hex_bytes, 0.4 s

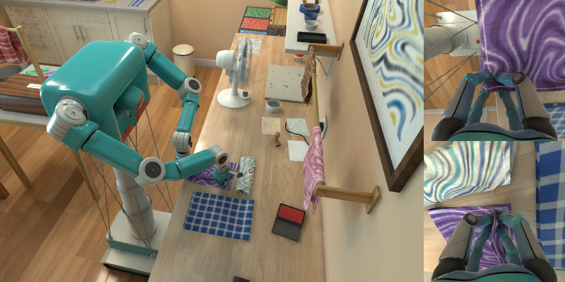R 55 1083 871, 18 97 13, -93 21 -30, 2, tips 0 -9 122, 8 0 121, 0 6 120, -9 0 122. L -131 1083 927, 0 100 0, 87 -1 49, 7, tips 0 11 122, 10 0 123, 0 -10 122, -9 0 122. Base. Camera 2011, 0 69 73, 100 1 0

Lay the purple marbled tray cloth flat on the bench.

82480B7F8800800800CA08007578328E080084A8008E084972380084B7DE7E77FF800800800CDE80084F80B85180080A8007AE8067B280080A800800800
